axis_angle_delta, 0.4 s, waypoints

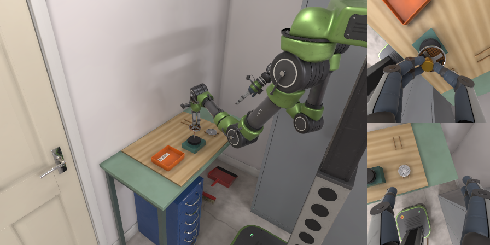R 443 -342 1134, 50 -17 -85, -20 -98 8, 126, tips 0 -75 146, 12 74 147, -12 74 147. L 605 -38 1045, 0 -1 -100, 73 -69 0, 16, tips 0 16 145, 12 -16 146, -12 -16 146. Base. Camera -57 962 1795, 50 -68 -53, -80 -60 2

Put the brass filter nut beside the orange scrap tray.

right position: 0.0 0.0 0.0; rotation: -0.91 -0.42 -0.03 0.1; thumb: 0.0 0.0 0.0; index: 0.0 0.0 0.0; middle: 0.0 0.0 0.0
left position: -2.9 8.3 -0.6; rotation: 0.00 0.00 -1.00 27.8; gripper: 0.1; thumb: 0.0 -1.2 -0.4; index: 0.0 1.1 -0.4; middle: 0.0 0.9 -0.3
base: 0.0 0.0 0.0
